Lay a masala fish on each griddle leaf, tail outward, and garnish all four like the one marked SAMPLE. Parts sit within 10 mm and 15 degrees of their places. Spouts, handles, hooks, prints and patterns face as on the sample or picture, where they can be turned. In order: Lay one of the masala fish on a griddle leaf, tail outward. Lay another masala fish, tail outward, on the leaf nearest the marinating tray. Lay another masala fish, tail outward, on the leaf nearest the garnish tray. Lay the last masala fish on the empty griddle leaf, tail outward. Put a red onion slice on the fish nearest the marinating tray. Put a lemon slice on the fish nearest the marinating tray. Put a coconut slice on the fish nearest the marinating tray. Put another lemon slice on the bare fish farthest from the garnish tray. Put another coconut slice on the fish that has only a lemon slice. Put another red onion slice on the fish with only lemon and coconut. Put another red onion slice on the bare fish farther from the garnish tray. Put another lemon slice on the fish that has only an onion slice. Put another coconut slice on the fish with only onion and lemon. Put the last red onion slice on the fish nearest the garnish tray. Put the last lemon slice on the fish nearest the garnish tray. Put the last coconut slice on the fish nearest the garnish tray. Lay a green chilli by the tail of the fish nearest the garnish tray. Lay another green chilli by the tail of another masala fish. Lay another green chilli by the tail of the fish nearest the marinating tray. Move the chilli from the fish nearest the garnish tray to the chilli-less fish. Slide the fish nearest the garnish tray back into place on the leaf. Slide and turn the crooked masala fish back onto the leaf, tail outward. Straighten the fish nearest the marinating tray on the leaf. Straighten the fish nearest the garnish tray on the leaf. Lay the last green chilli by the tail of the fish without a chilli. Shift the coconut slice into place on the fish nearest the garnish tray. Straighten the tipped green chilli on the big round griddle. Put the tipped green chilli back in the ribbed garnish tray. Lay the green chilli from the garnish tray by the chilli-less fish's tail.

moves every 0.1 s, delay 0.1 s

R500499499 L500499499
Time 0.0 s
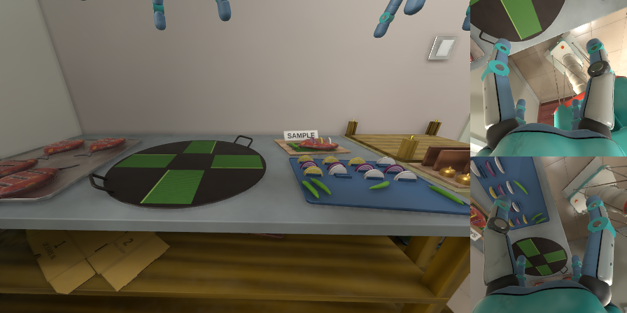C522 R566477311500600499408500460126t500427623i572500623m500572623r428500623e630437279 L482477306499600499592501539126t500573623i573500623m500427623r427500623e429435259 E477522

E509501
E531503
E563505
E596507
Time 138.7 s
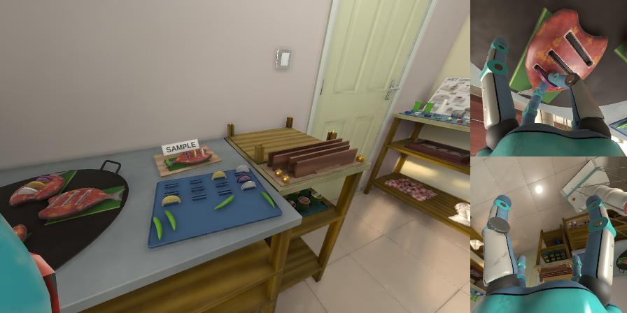C527 R610475205500600499423500564126t500427623i572500623m500572623r428500623e614443136 L383570292501600499482501598005t500509623i575500622m500491623r424500622e380513220 E540527

L514480511i513500493r488500493
L528483523500499500500i516500490r487500492
L539490532500498500500i513500491m500497500r487500492
L546496537500498500500i509500493r490500493e490514552
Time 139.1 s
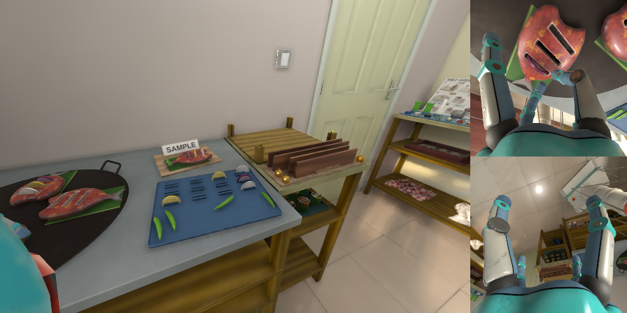C527 R610475205500600499423500564126t500427623i572500623m500572623r428500623e614443136 L392563299501600500481501598017t500516623i588500615m500485623r413500616e378517231 E540527

L550499537500498500500i506500495r493500494e482498561
L551499534500498500500i504500497r496500496e481488567
L552499531500497500500e490489570
L554498529r498500498e501494571
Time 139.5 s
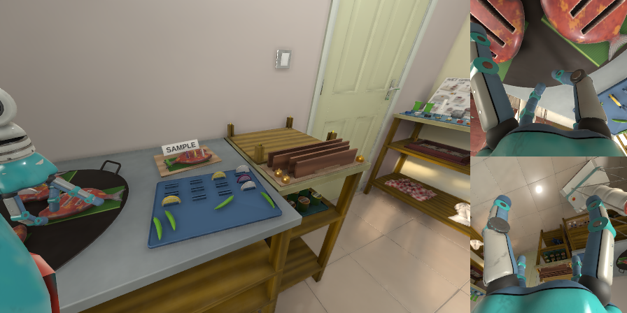C527 R610476205500600499423500564126t500427623i572500623m500572623r428500623e614443136 L411563313500600499479501598019t500516623i595500610m500484623r406500611e372516253 E540527

L554498528500498499500r498500498e513500568
L554499527500497499500r498500498e522504563
L555498526501497500500e528501562
L554499525501498500500r498500498e534504555
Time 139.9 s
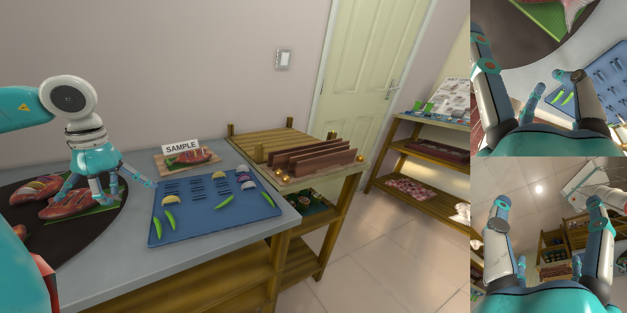C527 R610475205500600499423500564126t500427623i572500623m500572623r428500623e613443136 L435562325500600499475501597019t500516623i596500609m500484623r408500612e377515283 E540527

L547502522500498499500r498500498e535508542
L539505518e529504532
L524508510500499499500e518502518
L510509504r496500497
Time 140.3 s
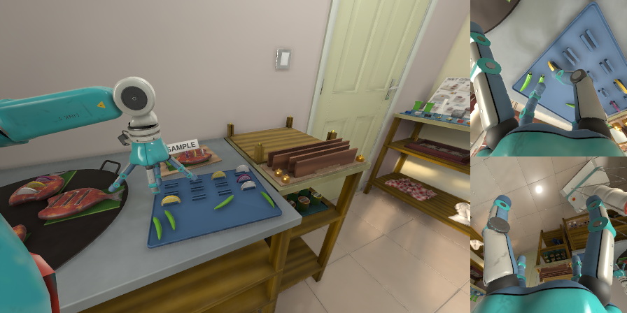C527 R610475205500600499423500564126t500427623i572500623m500572623r428500623e613443136 L457564335500600499472501596019t500516623i596500609m500484623r410500614e393517305 E540527

L503506501
hold
Lr497500497
Lr497500497
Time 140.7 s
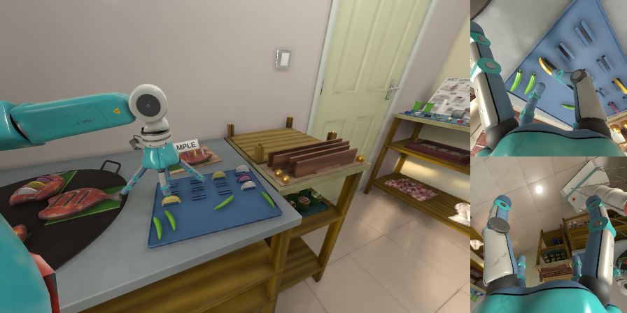C527 R610475205500600499423500564126t500427623i572500623m500572623r428500623e613443136 L459567336500600499472501596019t500516623i596500609m500484623r407500612e394518305 E540527

Lr497500497
Lr498500498
L499499499
hold
L499499499r498500498
Lr498500498
Lr498500498
hold
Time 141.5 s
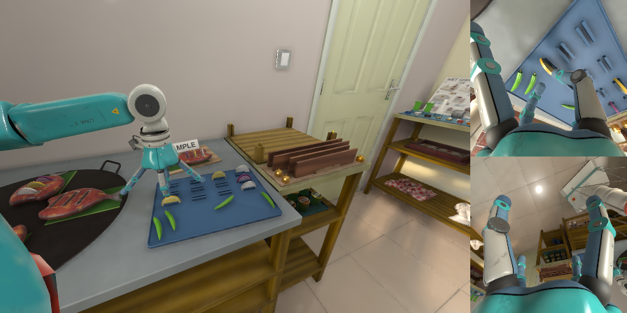C527 R610476205500600499423500564126t500427623i572500623m500572623r428500623e613443136 L459567336501600499472501596019t500516623i596500609m500484623r409500613e393518305 E540527

L500503500t500495500m500505500r494500495
L500512501500499500500
L500517501t500495500m500505500
L500516500t500495500m500506500
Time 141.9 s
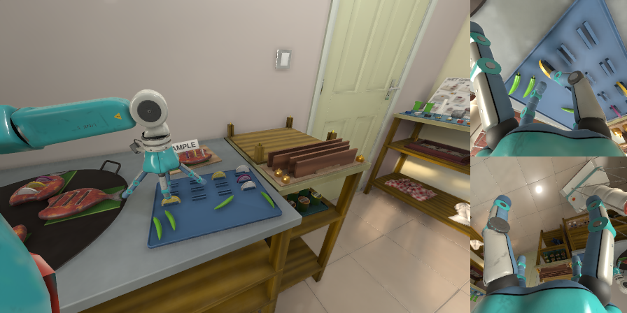C527 R610476205500600499423500564126t500427623i572500623m500572623r428500623e613443136 L459571336501600499471501596011t500512623i596500609m500487623r406500610e394519304 E540527

L499510500t500495500m500505500
L499503500t500495500m500506500
Lt500495500m500506500
Lt500498499m500504498
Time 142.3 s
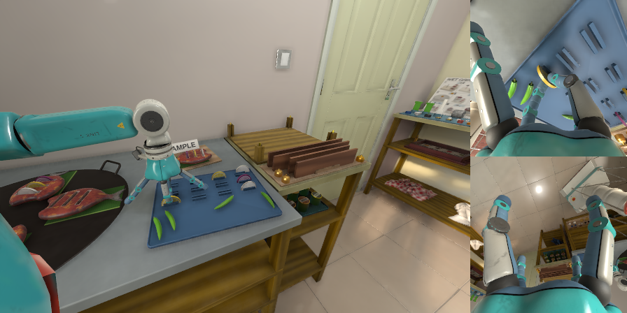C527 R610476205500600499423500564126t500427623i572500623m500572623r428500623e613443136 L459575336501600499471501596002t500507624i596500609m500492624r404500609e394520303 E540527

L500495500t500495496i499500501m500509494r502500501
L500487500t500492494i496500504m500514490r505500504
L496478498t500491494i493500505r505500504
L489471494t500490494i494500505r505500504
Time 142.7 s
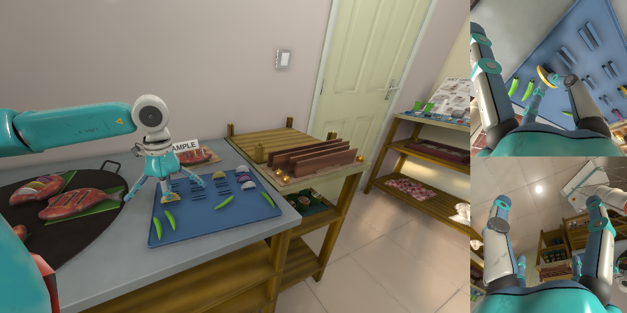C527 R610476205500600499423500564126t500427623i572500623m500572623r428500623e613443136 L458569336501600500471501596000t500507623i593500612m500493623r407500611e393518304 E540527

L475475487500501500500t500491495i495500504m500513493r505500504
L459485480500502500500i494500504r505500504
L447494475500502500500r506500504e456475460
L442498472500502500500e456473450
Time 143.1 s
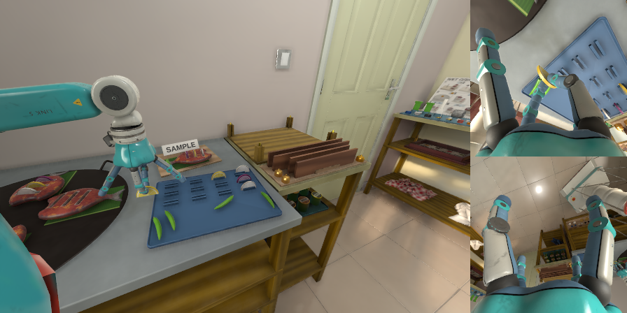C527 R610476205500600499423500564126t500427623i572500623m500572623r428500623e613443136 L445563329501600500473501596000t500506623i587500616m500493623r412500615e383511299 E540527

L440499471500503501500i495500503m500513492r506500504e460470444
L440499470500503501500i494500503r506500503
L440500470500502500500
L440500470500502500500e484478433
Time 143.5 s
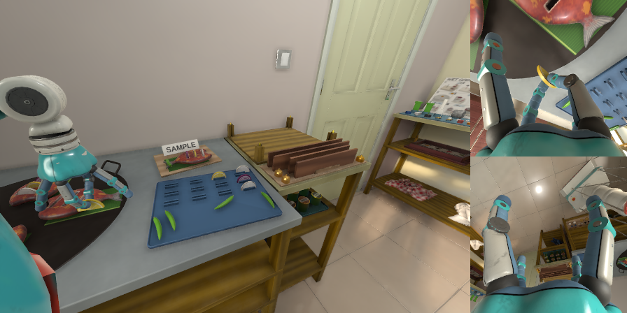C527 R610475205500600499423500564126t500427623i572500623m500572623r428500623e614443136 L419562317501600500476500597000t500507623i581500620m500493623r419500619e365498274 E540527

L440500471499503501500i496500502r504500502e496497428
L442500472499503501500e509514428
L450501475e516520439
L459503479500502501500e517517456
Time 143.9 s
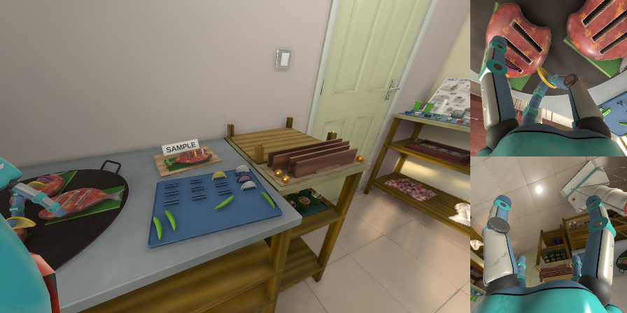C527 R610475205500600499423500564126t500427623i572500623m500572623r428500623e614443137 L393562305501600500479500598000t500507623i577500621m500493623r423500621e363496243 E540527

L471506485e514514472
L484509492e511513485
L493508497500501500500e507510494
L498503499
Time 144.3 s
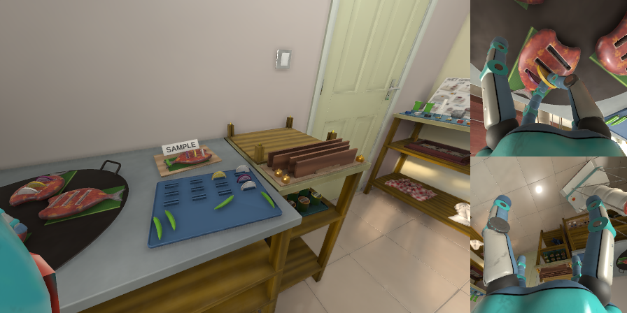C527 R610475205500600499423500564126t500427623i572500623m500572623r428500623e614443137 L382566300500600500481500598000t500507623i576500622m500493623r424500622e370503229 E540527

hold
hold
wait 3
L501499501
hold
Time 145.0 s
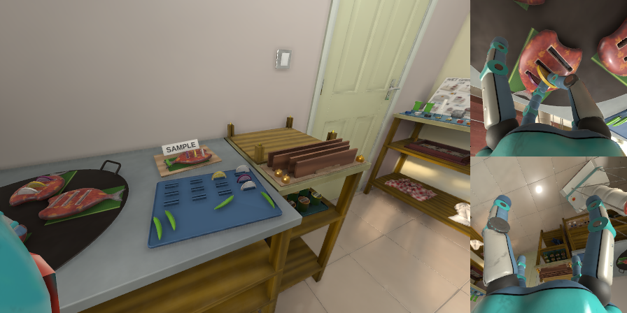C527 R610475205500600499423500564126t500427623i572500623m500572623r428500623e614443136 L382566299500600500482500598000t500507623i576500622m500493623r424500622e370504229 E540527

L500499500
hold
hold
L499501499e503505499
L499503499e505509498
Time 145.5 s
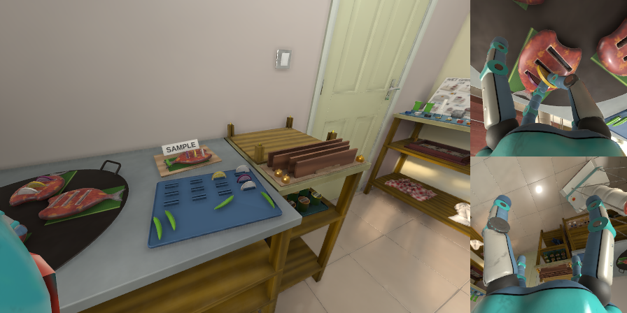C527 R610475205500600499423500564126t500427623i572500623m500572623r428500623e614443136 L382566299500600500482500598000t500507623i576500622m500493623r424500622e370504229 E540527

L499504500e506510499
L500505500e505509499
L500505500e505508499
L500505500e505508500
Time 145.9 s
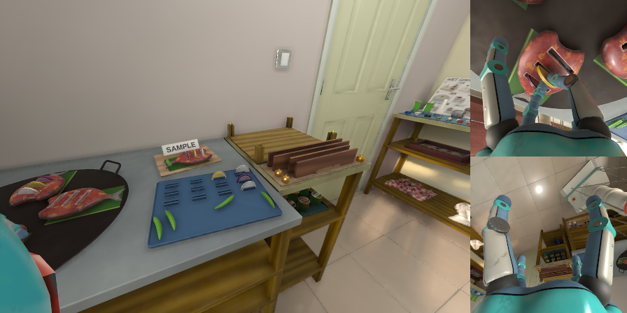C527 R610475205500600499423500564126t500427623i572500623m500572623r428500623e614443136 L382569299500600500482500598000t500507623i576500622m500493623r424500622e372507228 E540527

L500504500e505508500
L500505499e505508499
L500503499e504506500
L500501500
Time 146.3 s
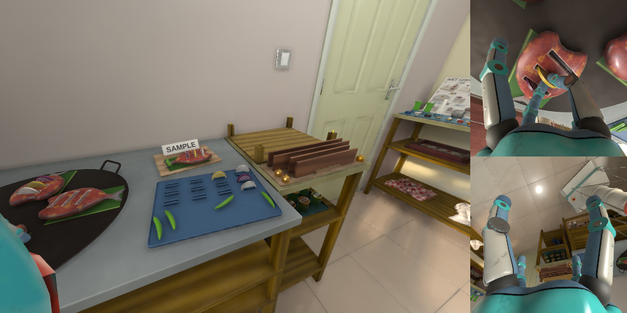C527 R610475205500600499423500564126t500427623i572500623m500572623r428500623e614443136 L382571299500600500482500598000t500507623i576500622m500493623r424500622e375511228 E540527

hold
hold
hold
hold
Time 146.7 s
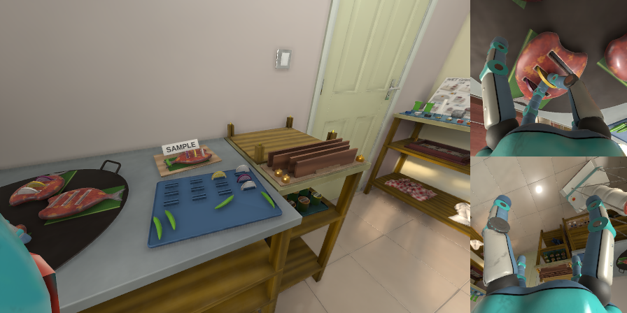C527 R610475205500600499423500564126t500427623i572500623m500572623r428500623e614443136 L382571299500600500482500598000t500507623i576500622m500493623r424500622e375511228 E540527

hold
hold
hold
hold
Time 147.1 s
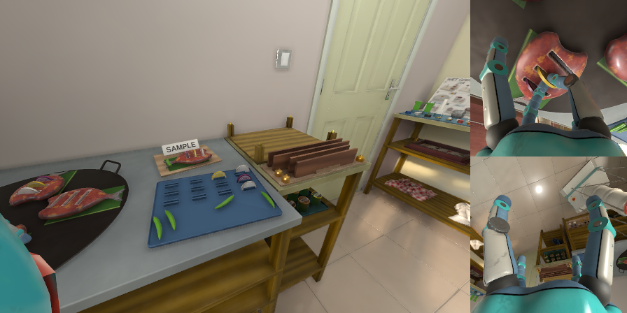C527 R610475205500600499423500564126t500427623i572500623m500572623r428500623e614443136 L382571299500600500482500598000t500507623i576500622m500493623r424500622e375511228 E540527

Lt500495497m500507496
L500498500t500499500m500501500
Lt500501500m500499500
L500496500t500503500m500498500
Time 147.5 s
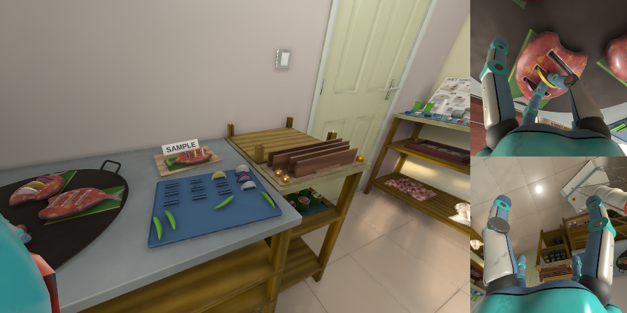C527 R610475205500600499423500564126t500427623i572500623m500572623r428500623e614443136 L382571299500600500482500598002t500507623i576500622m500492624r424500622e375511228 E540527

L500488500t500504499m500497499
L503480501t500507499i505500498m500493499r495500498
L517480507500499500500t500506500i512500493m500493500r488500493
L533484514r486500491
